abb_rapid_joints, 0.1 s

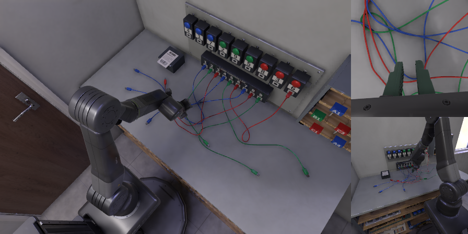R joints -11 33 101 18 17 108, 567 59 147, 45 18 -87, 84 -42 35, 18. Torso joints 529. Base. Camera 229 -345 1145, 25 37 -90, 66 -74 -12
MoveAbsJ [-11.3,33.5,101.4,17.9,17.1,107.9], vmax, fine, tool0;
g_MoveTo 17.9;
Set_torso [529.2];
Set_base [0.0,0.0,0.0];

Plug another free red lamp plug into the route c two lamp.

MoveAbsJ [-15.9,37.4,98.6,11.8,28.5,118.2], vmax, fine, tool0;
